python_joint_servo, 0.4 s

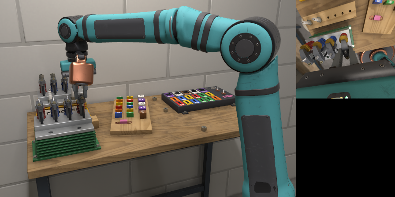R joints -31 6 88 0 85 -140, 630 338 181, 0 0 -100, -15 -99 0, 20. Base. Camera -335 613 531, 82 -46 -35, -49 -87 0
arm.servo_j([-0.537, 0.108, 1.542, -0.002, 1.491, -2.450])
arm.gripper.move(0.020)
base.move(0.000, 0.000, 0.000)

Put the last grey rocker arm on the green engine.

arm.servo_j([-0.538, 0.109, 1.547, -0.001, 1.487, -2.450])
arm.gripper.move(0.000)
